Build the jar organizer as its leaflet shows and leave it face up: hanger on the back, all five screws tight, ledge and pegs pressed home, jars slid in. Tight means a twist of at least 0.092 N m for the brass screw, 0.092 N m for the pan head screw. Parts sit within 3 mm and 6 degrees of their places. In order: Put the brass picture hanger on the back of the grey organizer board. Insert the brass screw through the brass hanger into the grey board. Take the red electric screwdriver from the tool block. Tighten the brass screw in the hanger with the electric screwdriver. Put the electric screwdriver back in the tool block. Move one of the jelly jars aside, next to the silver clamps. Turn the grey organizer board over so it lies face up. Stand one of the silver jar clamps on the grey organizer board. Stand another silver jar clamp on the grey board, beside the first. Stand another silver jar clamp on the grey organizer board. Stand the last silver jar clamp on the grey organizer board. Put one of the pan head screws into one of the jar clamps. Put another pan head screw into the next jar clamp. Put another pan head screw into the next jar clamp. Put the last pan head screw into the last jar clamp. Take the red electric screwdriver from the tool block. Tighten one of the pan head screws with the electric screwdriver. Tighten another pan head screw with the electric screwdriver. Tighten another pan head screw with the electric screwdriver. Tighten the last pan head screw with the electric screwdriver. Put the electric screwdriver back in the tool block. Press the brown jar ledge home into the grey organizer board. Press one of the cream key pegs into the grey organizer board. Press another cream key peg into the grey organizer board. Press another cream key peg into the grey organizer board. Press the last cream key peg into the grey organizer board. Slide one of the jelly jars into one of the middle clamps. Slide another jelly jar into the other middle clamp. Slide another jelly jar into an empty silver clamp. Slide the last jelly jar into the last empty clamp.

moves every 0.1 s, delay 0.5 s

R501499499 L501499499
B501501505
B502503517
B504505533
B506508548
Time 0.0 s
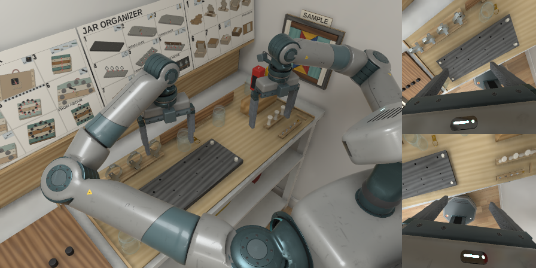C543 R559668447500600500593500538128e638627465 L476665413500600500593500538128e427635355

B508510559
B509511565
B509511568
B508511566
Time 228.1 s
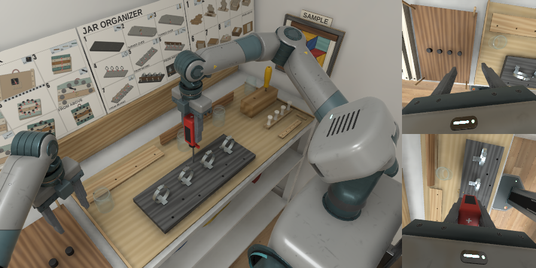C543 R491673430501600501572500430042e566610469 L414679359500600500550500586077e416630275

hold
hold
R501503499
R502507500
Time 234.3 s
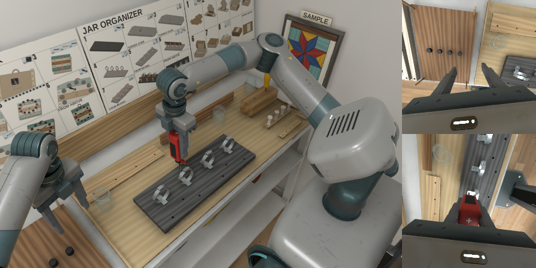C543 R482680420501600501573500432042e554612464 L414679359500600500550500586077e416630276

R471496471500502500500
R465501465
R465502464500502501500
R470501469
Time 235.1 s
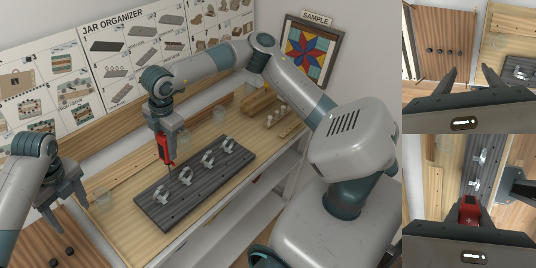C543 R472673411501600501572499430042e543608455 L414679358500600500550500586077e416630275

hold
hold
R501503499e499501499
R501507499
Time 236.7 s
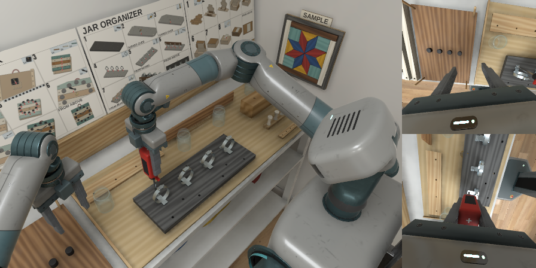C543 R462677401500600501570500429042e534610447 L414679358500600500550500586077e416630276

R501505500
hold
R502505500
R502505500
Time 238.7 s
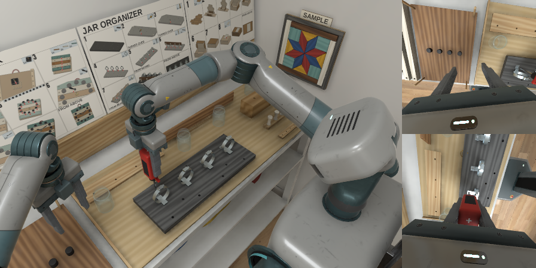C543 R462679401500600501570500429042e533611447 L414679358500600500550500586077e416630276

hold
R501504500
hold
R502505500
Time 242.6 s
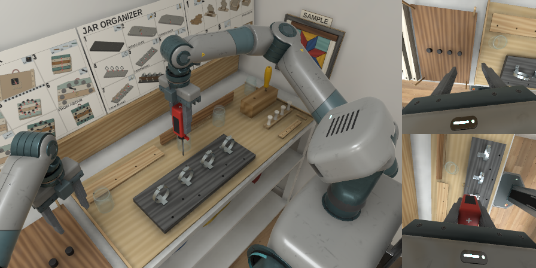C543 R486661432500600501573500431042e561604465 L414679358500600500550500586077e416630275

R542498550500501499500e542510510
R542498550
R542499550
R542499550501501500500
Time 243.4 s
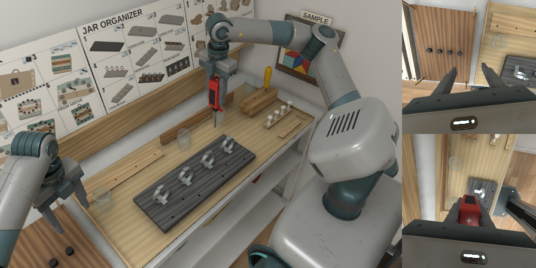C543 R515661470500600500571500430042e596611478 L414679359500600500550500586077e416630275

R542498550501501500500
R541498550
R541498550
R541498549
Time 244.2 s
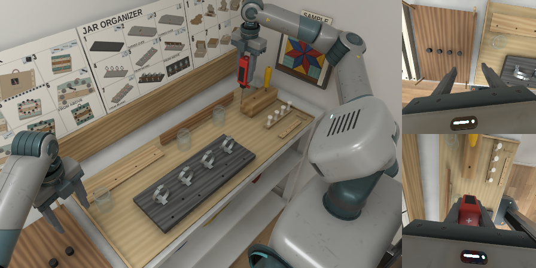C543 R544661507500600500570500429042e621618479 L414679359500600500550500586077e416630275

R506512507501500500500
R501505501
hold
R500498498
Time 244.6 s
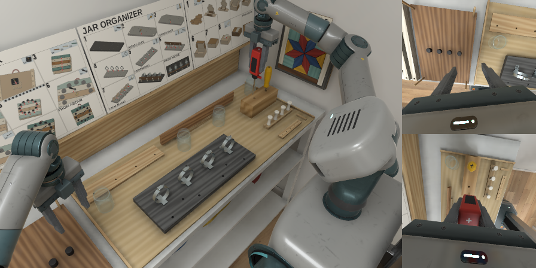C543 R558662525500600500570500428042e625620479 L414679359500600500550500586077e416630275

hold
hold
hold
R499497498
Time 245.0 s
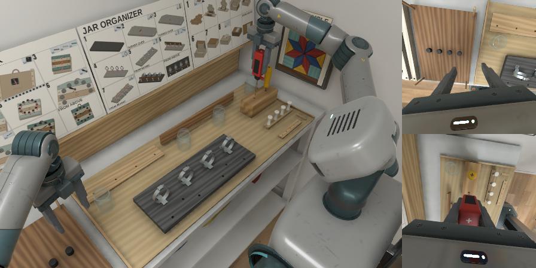C543 R561666528500600501570500428042e627622479 L414679359500600500550500586077e416630275

R499497497
hold
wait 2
R500504499
R500511499
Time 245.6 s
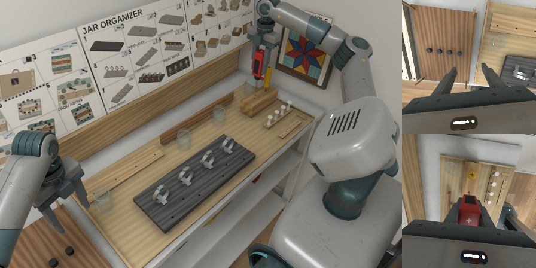C543 R561667528500600501570500428042e627622479 L414679359500600500550500586077e416630275

R500518499
R501522499
R501527499
R500530499
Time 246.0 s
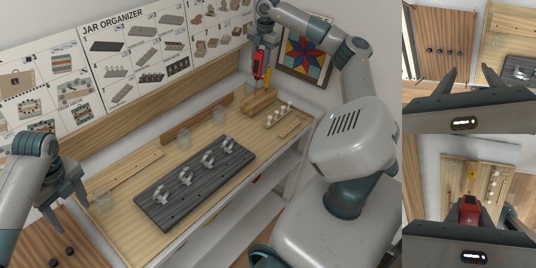C543 R561666528500600501570500428042e627622479 L414679359500600500550500586077e416630275

R500530498
R500526499
R501515499
R500505498
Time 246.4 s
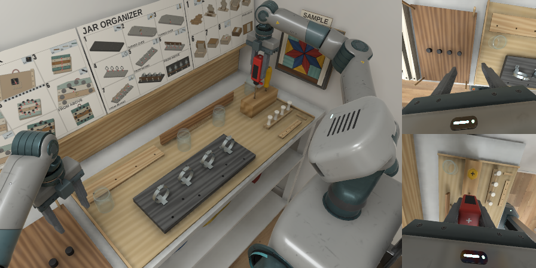C543 R561674528501600501570500428042e628625479 L414679359500600500550500586077e416630275

R500499498
hold
hold
R501499499500500500526
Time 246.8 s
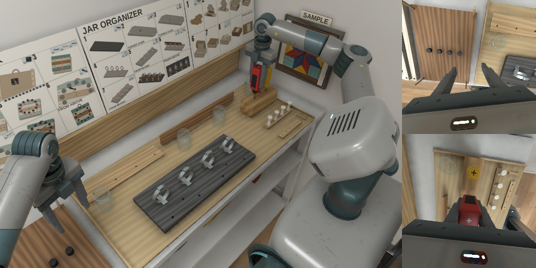C543 R561685528500600501570500428042e630630480 L414679359500600500550500586077e416630275

hold
hold
R500499499
R500497499
R500486499
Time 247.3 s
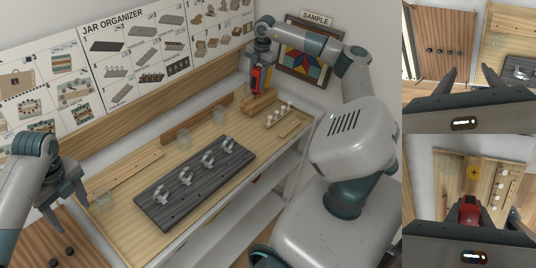C543 R560686528500600501570500428042e631630480 L414679359500600500550500586077e416630275

R500472499
R500455498
R499444498e487475498
R492441495
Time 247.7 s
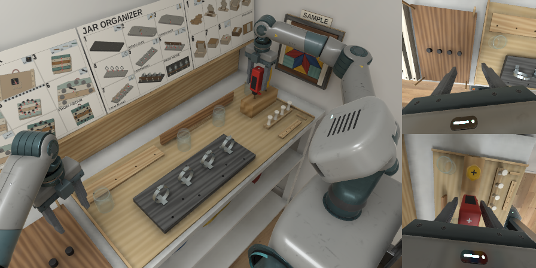C543 R561686528500600501570500428068e631630480 L414679359500600500550500586077e416630275

R481447492
R464464486
R451484482500500500460
R446507479500500500460
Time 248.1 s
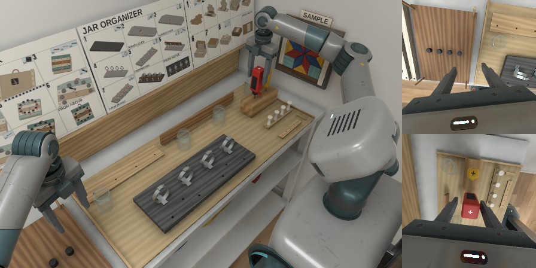C543 R560675528500600501570501428068e629627480 L414679359500600500550500586077e416630276

R447523480500500500465
R451535481
R453539482
R454542482e467514503
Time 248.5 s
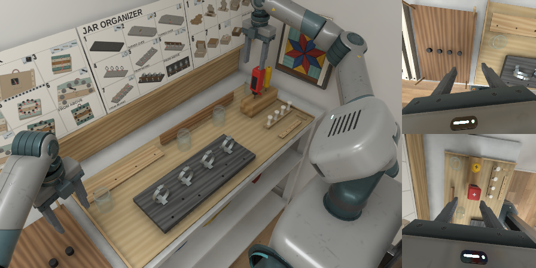C543 R554659525500600501570501428068e621618479 L414679359500600500550500586077e416631276

R454542482500499501500
R454542483
R454542483
R454541483
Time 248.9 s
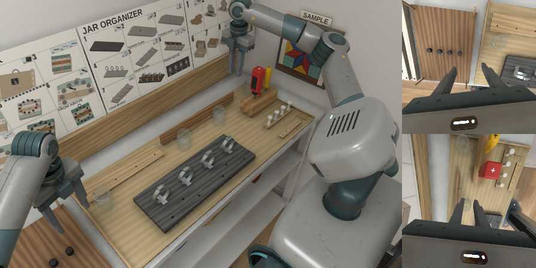C543 R533667517501600501570500428028e608619480 L414679359500600500550500586077e416631276

R456540483
R464532486500500501500
R474524490
R486513494500500501500
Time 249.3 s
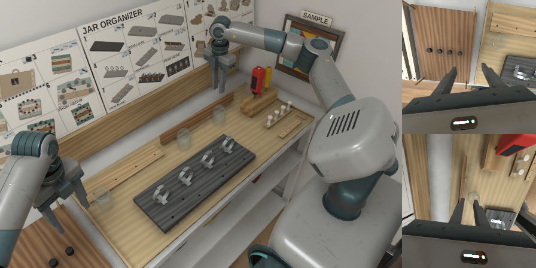C543 R516683511501600501570500429028e597624481 L414679359500600500550500586077e416630275

hold
hold
hold
hold
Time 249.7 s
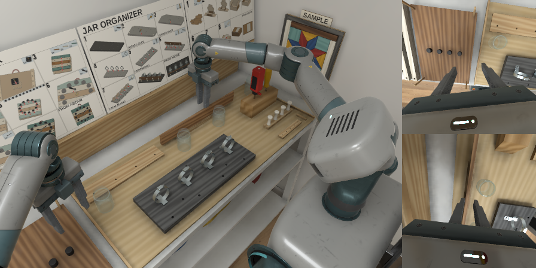C543 R501696505501600500570500429028e583631480 L414679359500600500550500586077e416630275

hold
R501499500
R502499501
hold
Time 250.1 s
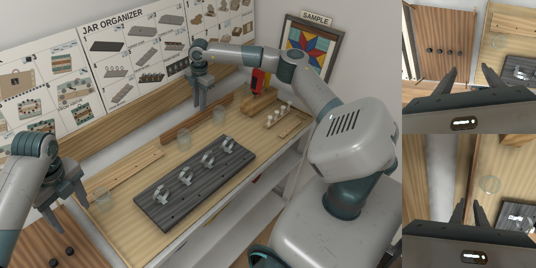C543 R498699504500600500570500429028e580633479 L414679359500600500550500586077e416630275

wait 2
R501507499
R501515499
R501522499
R501523499
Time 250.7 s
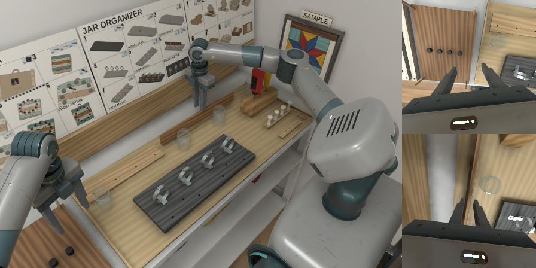C543 R498699505500600500570500429028e580633479 L414679359500600500550500586077e416630275

R501522499
R501519499
R501511500
hold
hold
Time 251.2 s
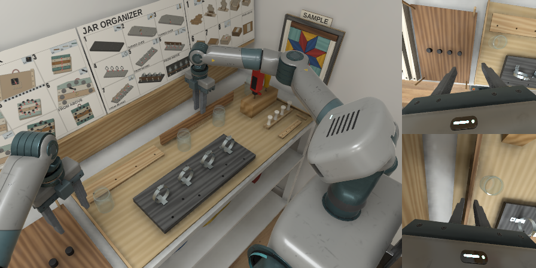C543 R498703505500600500570500429028e580635480 L414679359500600500550500586077e416631275

hold
R501499499500500500472
hold
hold
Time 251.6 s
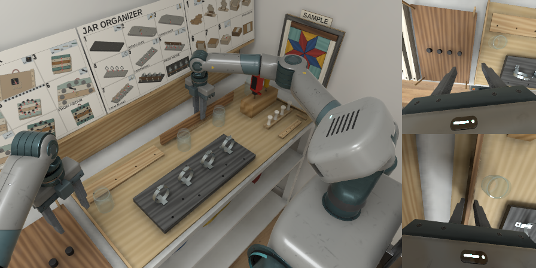C543 R498711505500600500570500429028e580639480 L414679359500600500550500586077e416630275

hold
hold
hold
hold
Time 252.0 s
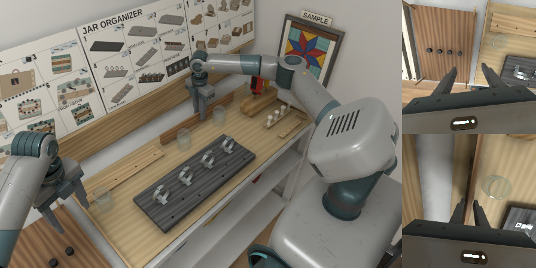C543 R498711505500600500570500429027e580639480 L414679359500600500550500586077e416630275

R501492499
R501483499
R501470499
R502460499
R502448499e497473496
R502442495
R502446480
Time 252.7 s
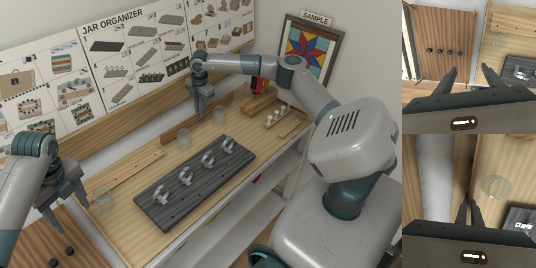C543 R498710505500600500570500429011e580639480 L414679359500600500550500586077e416631275

R502457463
R504474448
R505488439
R505497434
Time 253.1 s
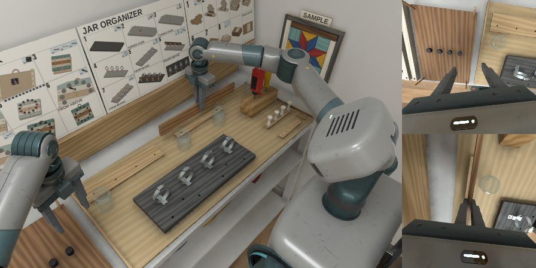C543 R498695504500600500570500429011e580633479 L414679359500600500550500586077e416630275

R504499433
R504499433e498493498
R505500433
R505500432
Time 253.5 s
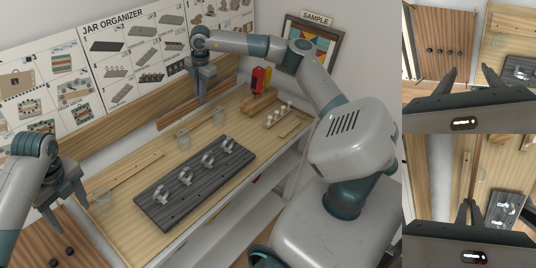C543 R499681491500600501570501429011e583623479 L414679358500600500550500586077e416630275

R505500432
R505499432
R505500433499499500500
R504500433
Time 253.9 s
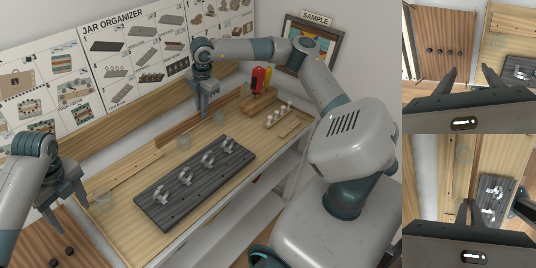C543 R501681467500600501570501429011e585622479 L414679359500600500550500586077e416631275

R504502434e472492490
R504514443e472499491
R504528456e475509494
R503539474e482521499
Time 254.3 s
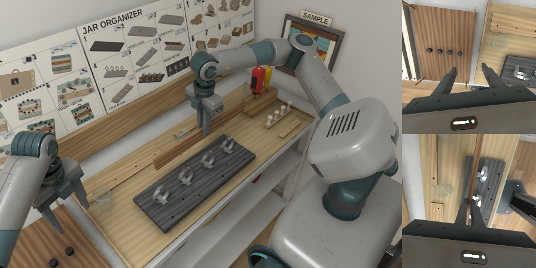C543 R503681443500600501570501429011e581619477 L414679359500600500550500586077e416631275

R502542489e489526502
R501538497e495524504
R501531499
R501518499
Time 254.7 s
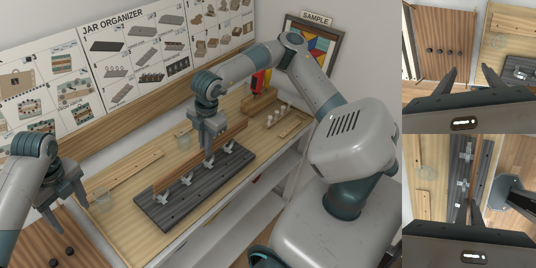C543 R504684421500600501571501429011e572616473 L414679358500600500550500586077e416630276

hold
hold
hold
hold
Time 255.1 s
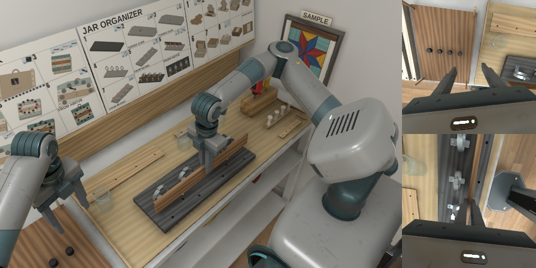C543 R504698417500600500571500429011e567623473 L414679359500600500550500586077e416631276

hold
R502501500
R502503500
R502505500
R502505500
R501505500
R501505500
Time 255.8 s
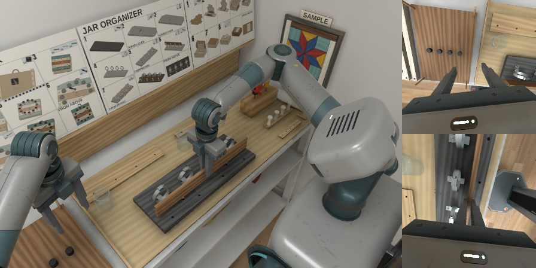C543 R504702417500600500571500429011e566626474 L414679358500600500550500586077e416630275

R501506500
R502507500
R502508499
R501506499
